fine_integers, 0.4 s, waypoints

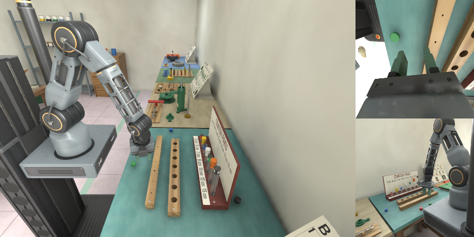R 366 -26 863, -3 17 -98, 97 23 1, 39. Base. Camera 496 -596 1388, 3 87 -50, 100 -2 2
36617,-2570,86264,-18656,-23522,-1750,3926,0,0,0

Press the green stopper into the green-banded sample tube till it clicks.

31152,-833,82617,-15119,-25767,-1346,3926,3,0,0
